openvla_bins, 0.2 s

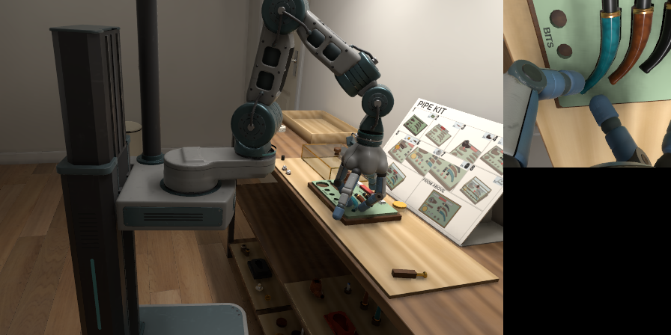R 262 91 955, -9 93 35, 81 28 -52, 14, tips 0 -17 156, 120 0 141, 0 17 156, -119 0 142. Base. Camera 474, 6 -93 -37

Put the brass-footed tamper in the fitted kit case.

125 121 124 128 128 128 23 128 127 128 129 128 127 128 129 129 126 128 126 128 128 128
